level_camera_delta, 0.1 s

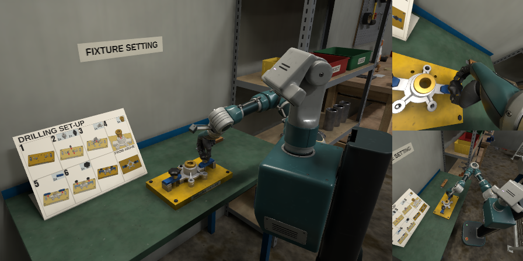R 37 578 1017, 0 100 -1, -36 1 93, 37, tips 14 21 124, 24 72 125, 7 73 125, -10 43 56, -22 42 51. Base. Camera 678, 0 42 91, 100 0 0

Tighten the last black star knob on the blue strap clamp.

R498501500499561499485t503515497i499493499m500493498r500500501l500500500 B500500500
